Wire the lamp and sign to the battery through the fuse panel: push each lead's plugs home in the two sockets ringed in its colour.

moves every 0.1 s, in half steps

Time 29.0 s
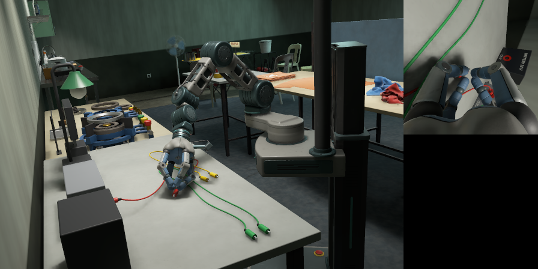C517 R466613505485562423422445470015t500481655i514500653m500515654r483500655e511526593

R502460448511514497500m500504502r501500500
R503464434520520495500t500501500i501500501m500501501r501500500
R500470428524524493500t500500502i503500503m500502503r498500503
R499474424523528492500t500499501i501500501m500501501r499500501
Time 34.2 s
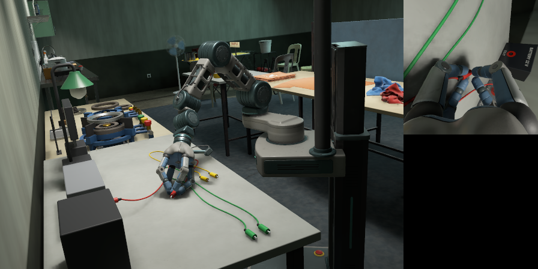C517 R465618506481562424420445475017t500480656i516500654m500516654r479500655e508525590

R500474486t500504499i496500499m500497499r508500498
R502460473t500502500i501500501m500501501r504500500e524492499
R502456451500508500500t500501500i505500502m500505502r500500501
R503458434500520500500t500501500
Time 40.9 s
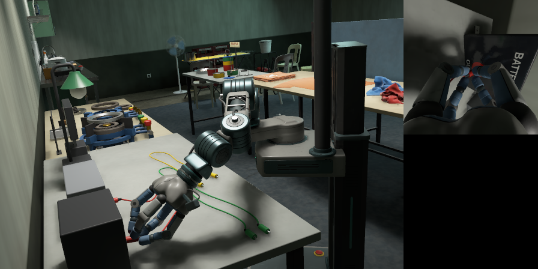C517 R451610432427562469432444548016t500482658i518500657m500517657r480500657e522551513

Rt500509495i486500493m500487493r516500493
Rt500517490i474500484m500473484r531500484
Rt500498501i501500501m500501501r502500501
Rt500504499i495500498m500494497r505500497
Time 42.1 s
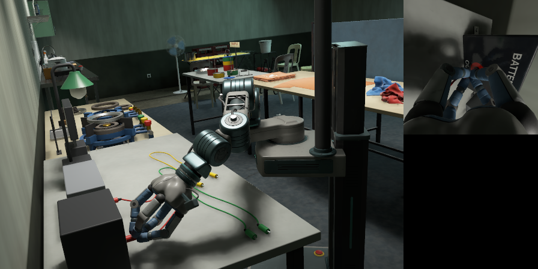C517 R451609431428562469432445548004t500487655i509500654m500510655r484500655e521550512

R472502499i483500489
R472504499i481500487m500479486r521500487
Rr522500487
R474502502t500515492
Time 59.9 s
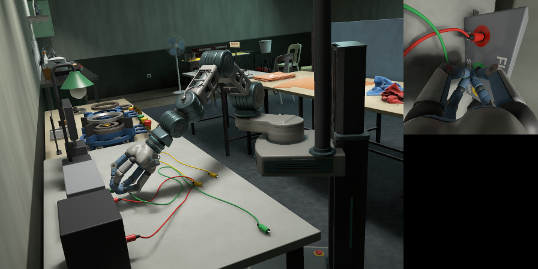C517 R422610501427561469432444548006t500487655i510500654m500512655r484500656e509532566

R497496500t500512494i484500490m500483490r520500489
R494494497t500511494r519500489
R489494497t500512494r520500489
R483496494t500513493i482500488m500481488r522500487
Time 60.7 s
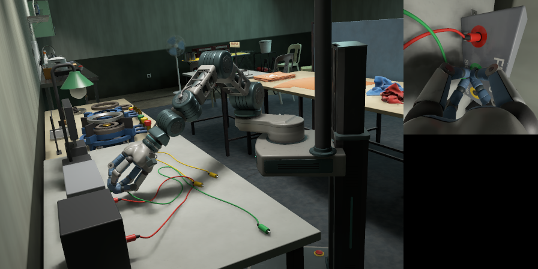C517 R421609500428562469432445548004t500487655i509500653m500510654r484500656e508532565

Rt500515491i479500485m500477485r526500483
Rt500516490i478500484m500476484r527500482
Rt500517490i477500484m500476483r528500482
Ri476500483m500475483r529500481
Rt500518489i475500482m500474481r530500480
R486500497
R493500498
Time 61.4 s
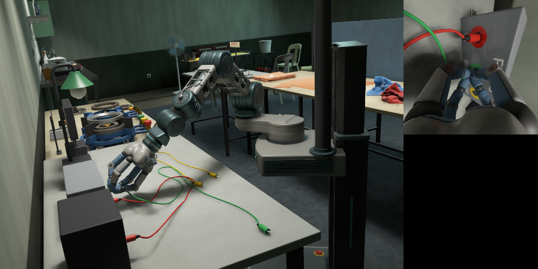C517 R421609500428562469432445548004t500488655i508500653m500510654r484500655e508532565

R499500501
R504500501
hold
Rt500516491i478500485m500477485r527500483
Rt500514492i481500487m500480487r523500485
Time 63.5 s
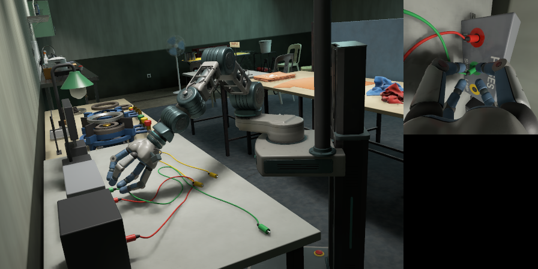C517 R424607501427561469432444548038t500471657i528500657m500528658r472500657e511530567

R553474491501500499500
R561476486503492494500
R563480481504484490500
R561482477507476485500
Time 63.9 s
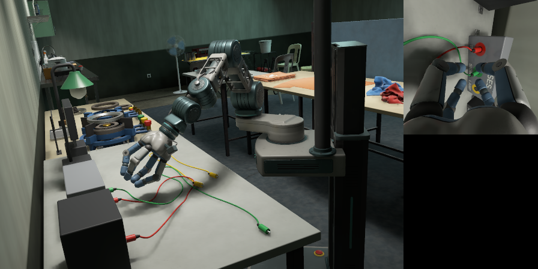C517 R438601497433566465426447541037t500472657i528500657m500528658r472500657e517524570

R560486473510472482500
R560488473513468482500e507484521
R560490470513466482500e501492513
R560490470513466482500
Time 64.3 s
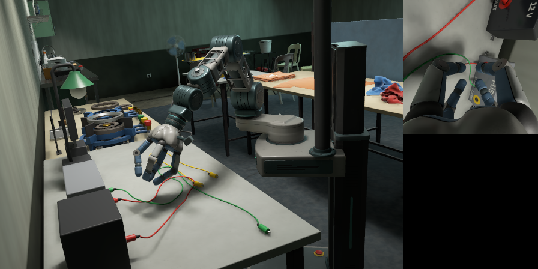C517 R452599491451577458413454518037t500472657i528500657m500528658r472500657e519521574

R559492469514466483500
R557494467514466486500
R559496466513466488500
R560496464511464492500
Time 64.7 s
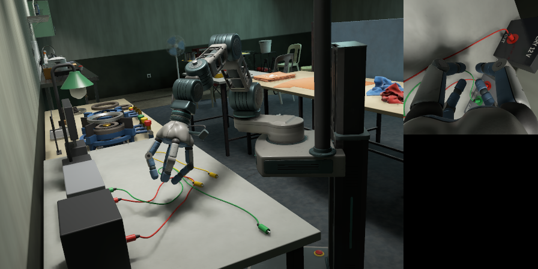C517 R465598484470585456408462491037t500472657i528500657m500528658r472500657e518519572

R559498466510462493500
R557498464509462495500
R557500464509462495500
R559500466506462497500
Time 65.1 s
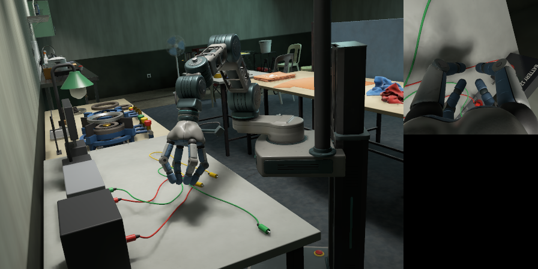C517 R478598476485588456413467463037t500472657i528500657m500528658r472500657e517520569

R559500466501462499500
R557502464499462499500
R557504464497462500500
R557504464494462500500
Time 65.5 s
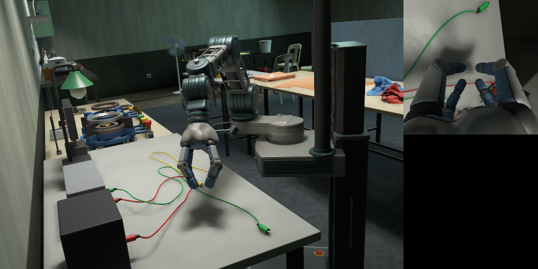C517 R490599469498588453427466441037t500472657i528500657m500528658r472500657e516520565

R557504464490462498500
R556506463487462498500
R556508463487462498500e490522481
R556510463486464497500
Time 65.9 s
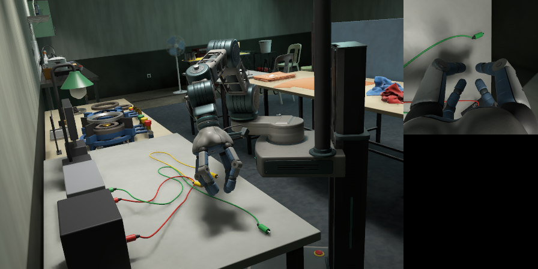C517 R501600462511584447443462427037t500472657i528500657m500528658r472500657e515523561

R554512464486464494500
R547512466486468494500
R540516470487474496500
R530516477490480496500
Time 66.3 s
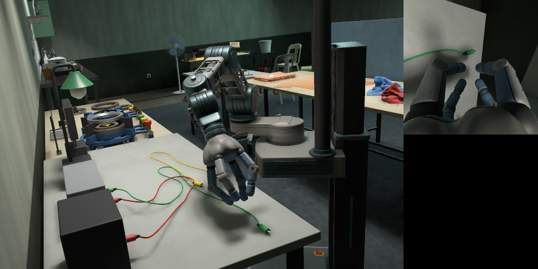C517 R513603454527578444461455419037t500472657i528500657m500528658r472500657e512528555

R519514485494488497500
R509510492
R504504496499498499500
R501502499
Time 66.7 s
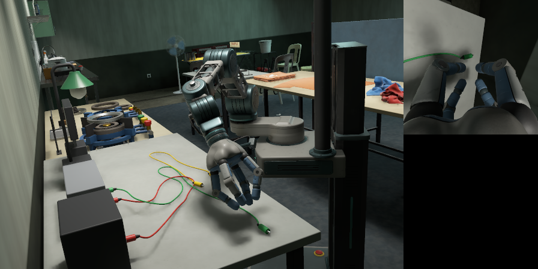C517 R515604452531577444464455419037t500472657i528500657m500528658r472500657e511530552

hold
hold
hold
hold
R517516489490500496500
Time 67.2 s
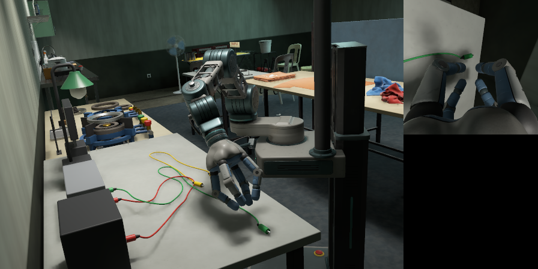C517 R515605452531576443464454419037t500472657i528500657m500528658r472500657e511531552

R536530479479500490500
R544538477476500487500
R541536480476500487500
R530534482483500491500
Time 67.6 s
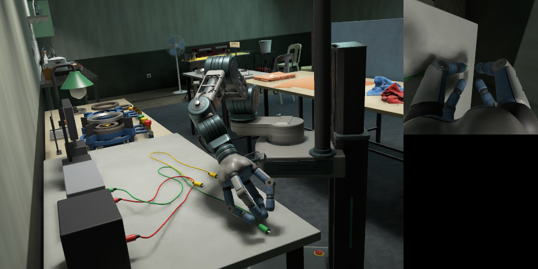C517 R524612447537563432459445427037t500472657i528500657m500528658r472500657e512536550

R513534488m500499500
R504526493t500503499i495500498m500494498r505500498
R501520499t500504500i496500500m500496500r504500500
R500512500t500502499i497500499m500496499r503500499
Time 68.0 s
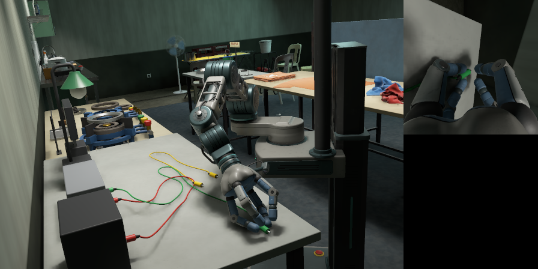C517 R525617445538562431459444428029t500476657i524500657m500524657r475500657e511539548

R500510500t500503501i498500501m500498501r502500501
R499510501t500501500i499500500m500498499r501500500
Rt500503499i494500498m500494497r505500498
R500510500t500503498i493500496m500492496r506500497
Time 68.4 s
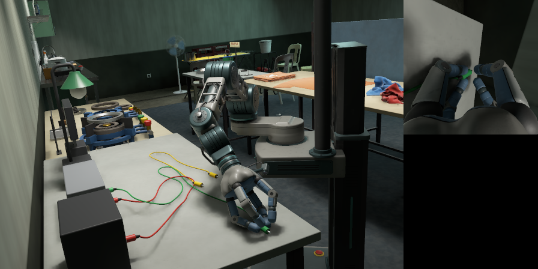C517 R525618445538561430459444428022t500479656i521500656m500520655r479500656e511540547

R500508500t500503499i493500497r506500498
Rm500496499
hold
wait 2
R499498504t500503499i498500499m500497499r507500497
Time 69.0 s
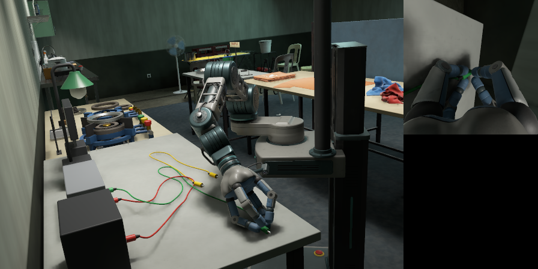C517 R525618445538561431459444428016t500480656i516500653m500515654r480500656e511540547

R494490508i497500499
R481478524t500505498i496500499m500496499r509500497
R470472540500502500500t500503499i501500501m500501501r505500498
R456470561504506501500t500501500i505500503m500505503r501500500
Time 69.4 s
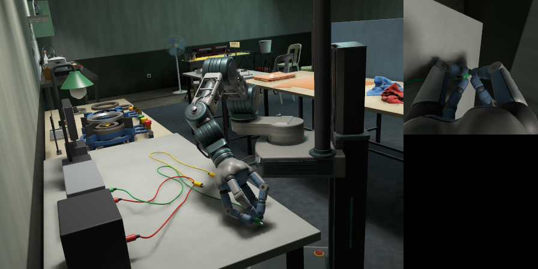C517 R520614452537562430458444428014t500479656i514500653m500513653r480500656e510537552

R446472574510510504500m500505502e504470568
R438474582514516506500i503500501m500503501r503500499
R435478588518520507500r503500499
R435484588520522506500
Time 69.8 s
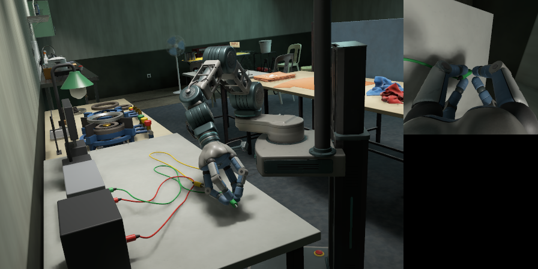C517 R507609469525571434451450428019t500479656i518500655m500516655r479500656e512529567

R435484588520522506500t500503499i499500499m500499499r505500498
R433486589520524506500i498500499m500498499r506500497
R432488588521524505500t500504499i497500499m500497499r507500497
R432488588521524505500t500505498i496500498m500496498r508500496
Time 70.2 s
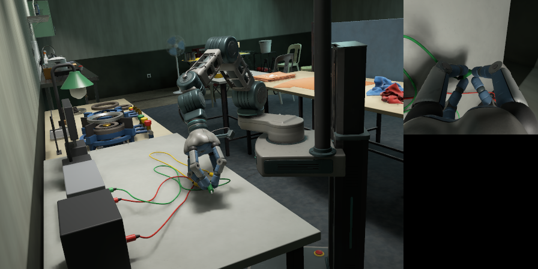C517 R492606488511580441441458431016t500480657i516500654m500514654r480500656e515521579

R432490588520524503500t500505497i495500498m500496498r509500496
R432490588518524502500
R432492588517526500500t500506498i497500499m500497499r510500496
R430492586517526500500
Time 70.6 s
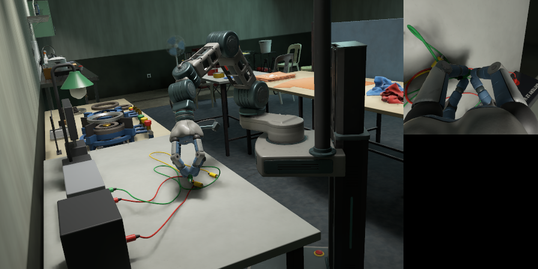C517 R477604507500587450429465439012t500480656i512500653m500511653r480500656e517517589

R432492588514528500500
R430494586511528500500
R430494586510528499500t500504498i500500501m500500501r508500497e499500534
R430494586509528497500t500502499i504500502m500504502r504500498e497506534
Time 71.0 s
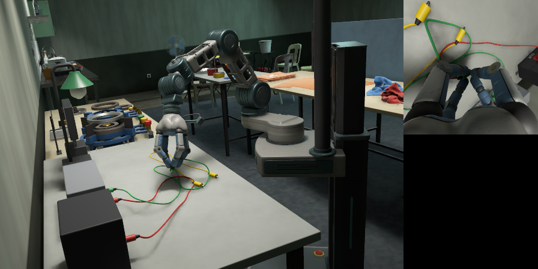C517 R462603526492591458418470452013t500480656i513500653m500512653r480500656e517516596

R432496588507530499500t500501499i505500502m500505502r503500499
R432496588503530500500
R430496586499530501500
R430496586497530503500
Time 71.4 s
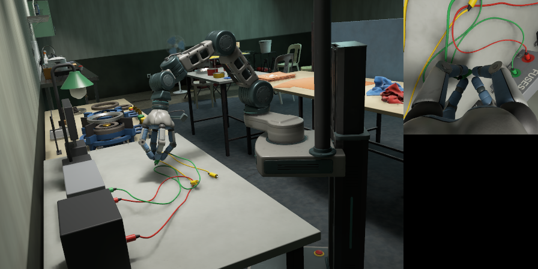C517 R449602543484591462410471468018t500479656i517500655m500516655r479500657e515516603

R430496586496530504500
R430498586493530504500
R429500588490528507500
R429500588490528510500
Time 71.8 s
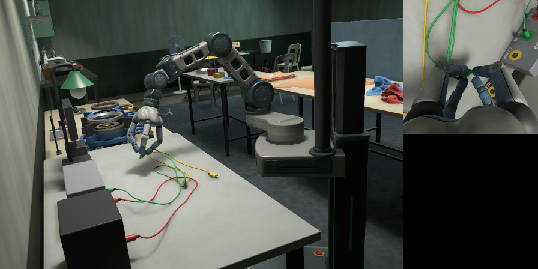C517 R434602561473588462406467490018t500479656i517500655m500516655r479500657e513518611

R430498586490528510500
R430500586488526511500
R428500586487524512500
R428502586488524514500i499500500m500499500r505500498
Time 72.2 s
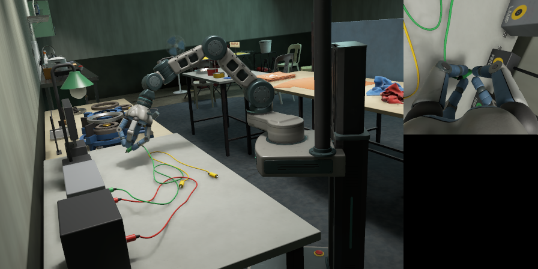C517 R416602582458582461410459513018t500479656i517500655m500516655r479500657e509521618

R428502583488524514500i500500501r504500498e482528536
R429502582488524517500i499500500e480532536
R428502583488524517500
R423504582490524518500t500503499i498500499m500499499r506500498
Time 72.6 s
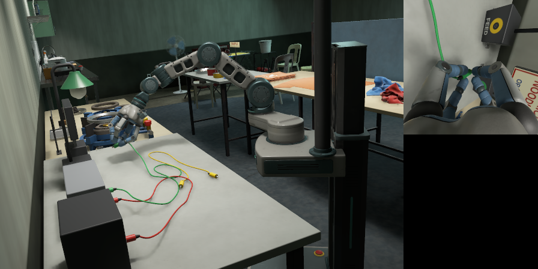C517 R400602600442573463418452532017t500479656i517500655m500515655r479500656e504527626

R424508576490522518500t500504499i497500499m500498499r507500497
R429508568491520517500t500505498i496500498m500496498r508500496
R435508557493518515500t500506498i496500498m500496498r509499496
R447508537496514513500t500506497i496500498m500496498r510499496
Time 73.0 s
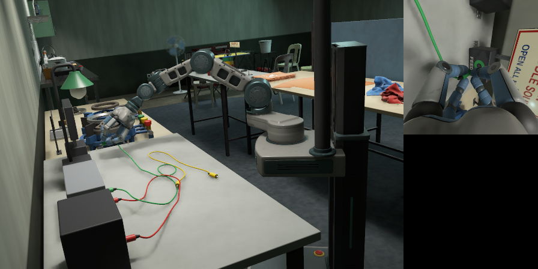C517 R385604614430564468430446546013t500480657i513500653m500512653r480500656e497534631

R460508522497508508500
R476506507499504504500r509499496
R487504501t500503499i502500501m500502501r506499497
R494500497t500501500i505500502m500505502r503499499
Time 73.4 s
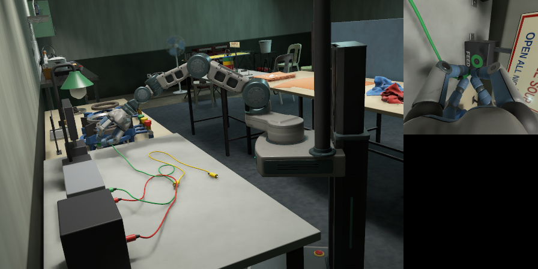C517 R381605615428562469432445548014t500480656i513500654m500512653r480500656e493538632

Rr503499499
hold
Rr503499499
hold
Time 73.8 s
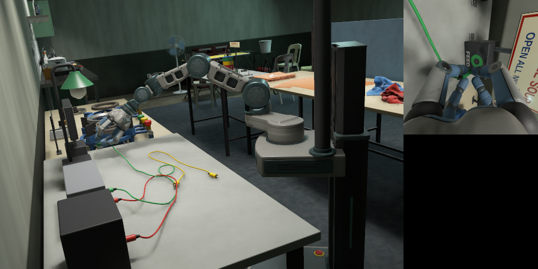C517 R381605615427562469432444548018t500479657i517500655m500516655r480500657e493538632

hold
R488506487t500505497i496500498m500496498r508499496
R475512474t500508496i491500496m500491496r513499494
R472512471t500508496i491500496m500491496r514499493
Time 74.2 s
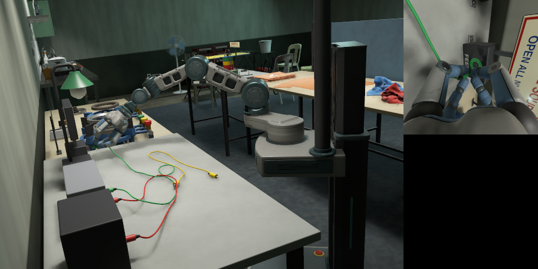C517 R377606612428562469432445548012t500480656i512500653m500511653r481500656e491540630

R479506481t500508496i493500496m500493496r514499493
R485502490i495500497r513499493
R486502494m500495498
R489500494
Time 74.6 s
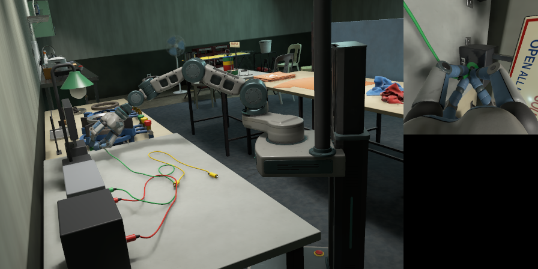C517 R374607609428562469432445548011t500480656i511500652m500510652r481500656e488542628

R492498494
R493498496
R494498494
R493500496t500510496i494500497m500494496r514500493
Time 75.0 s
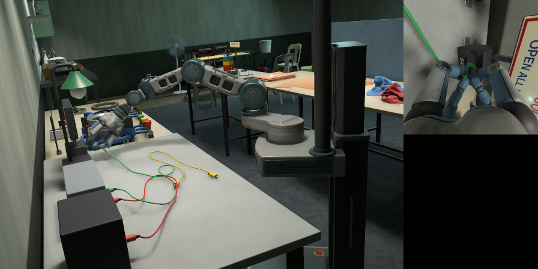C517 R373607609428562469432445548011t500480656i511500652m500510653r481500656e487543627

R493500498t500512495i491500495m500490494r518500491
R493500496t500514493i487500492m500487492r521500488
R496500493t500516491i485500490m500485490r524500486
Rt500517491i483500489m500483489r526500485
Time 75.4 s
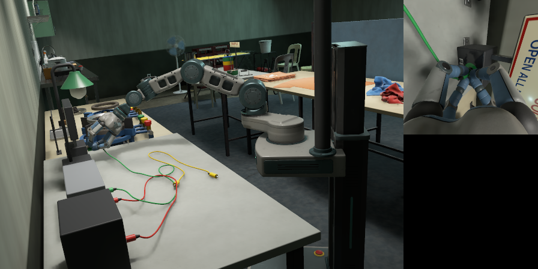C517 R372607609428562469432445548008t500481655i510500652m500509652r482500655e486543627

R496500496t500519490i481500487m500482487r528500482
Rm500481487
Rm500482487
R496498496t500518490
hold
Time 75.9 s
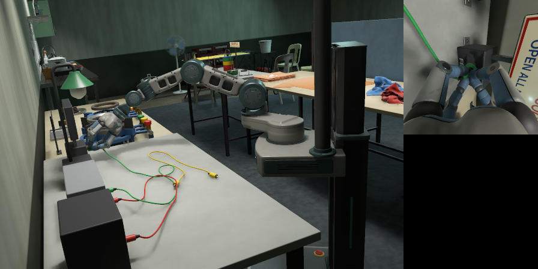C517 R372607609428562469432445548008t500482655i510500652m500508651r482500655e486543627

hold
Ri483500488m500483488r526500483
R496498499t500512494i490500494m500491494r519500489
Rt500500499i506500502m500507502r503500498
Rt500492502i517500506m500518506r491500502
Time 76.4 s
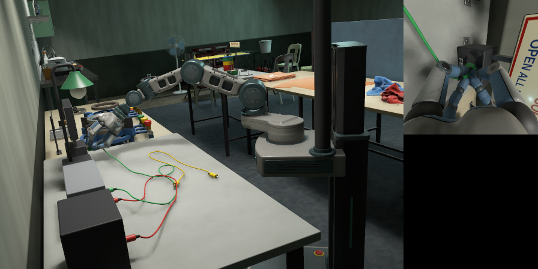C517 R372607609428562469432445548011t500480656i511500652m500510652r482500655e486543627

R497498497t500491502i517500505m500518505r489500502
Rt500492502r490500502
R500498500t500496501i510500503m500510503r495500501
Rt500499500i509500503m500509503r499500500
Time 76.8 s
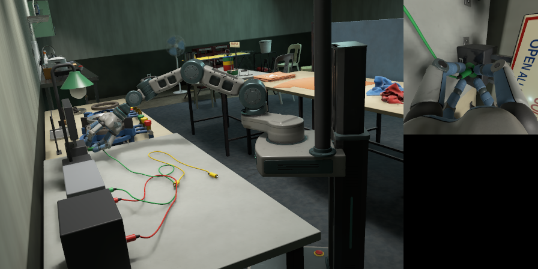C517 R372607609428562469432445548033t500471658i523500655m500523655r471500657e486543627

R501498499t500501500i509500503m500509503
R508498500i509500503m500509503
R514506503i509500503m500509503e513500507
R520512506t500504500i500500501m500500501r504500500
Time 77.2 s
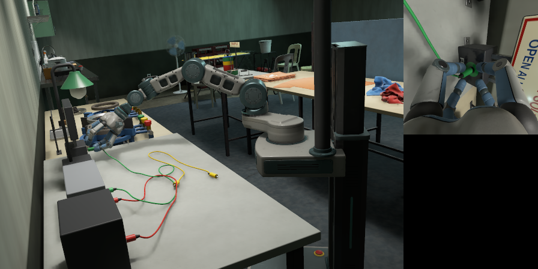C517 R374607609427561469432444548038t500472658i529500658m500529658r471500657e488542628

R517516509t500506497i489500496m500489496r509500497
R510512504t500513494i476500490m500477490r519500492
R503510500t500504501i489500500m500490500r508500501
Rt500499501i501500501m500501501r499500501
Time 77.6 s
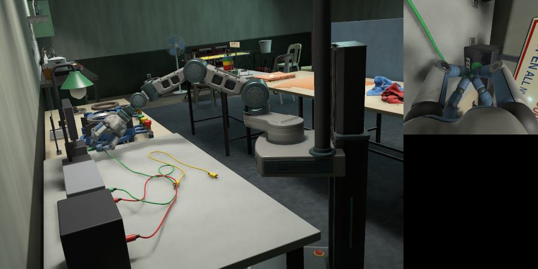C517 R376610610428562469432444548015t500481655i514500653m500515653r484500654e489543629

Rt500506497i492500496m500492496r510500495
R499500499t500519489i475500484m500475484r526500483
Rt500522488i470500480m500470480r531500480
Rt500513494i484500490m500485491r520500488
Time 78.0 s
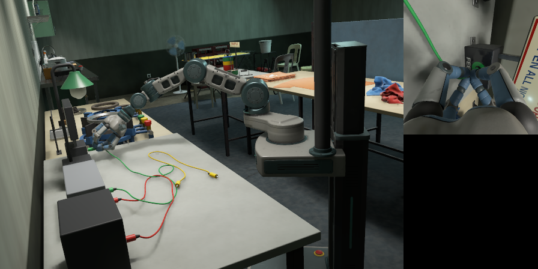C517 R376610611427562469432444548005t500485653i510500651m500509651r487500653e489543629

R497498497t500511495i486500491m500487492r518500489
R493498496t500513493i483500489m500484490r521500486
R490496493t500515491i480500486m500481487r525500483
R486498488t500516491i478500485m500479486r526500482
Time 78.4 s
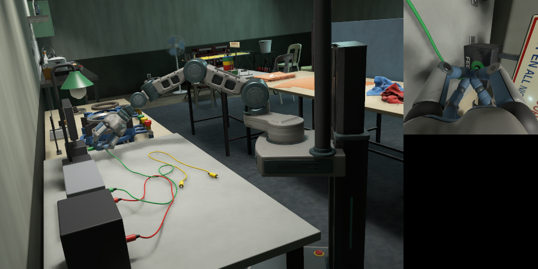C517 R376609611427562469432445549004t500486653i510500651m500509651r487500653e489543629

R485500484
R483502483m500480486
R482502484
R479500481
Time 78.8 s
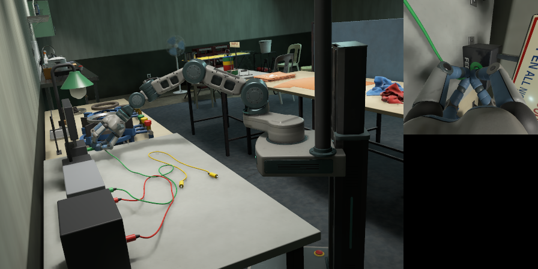C517 R375609610428562470432445549004t500486653i509500651m500508651r487500653e488543628

hold
hold
R485500484
R489500488
R492500491
